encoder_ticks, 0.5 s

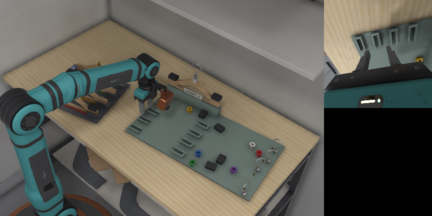R joints 18 -7 114 1 74 79, 548 -152 99, 0 1 -100, 99 -12 0, 47. Camera -612 -798 1376, 65 32 -69, 46 -89 3
2249,1966,3341,2055,2885,2944,47

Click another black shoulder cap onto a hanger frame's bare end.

2367,2069,3234,2049,2883,2872,47
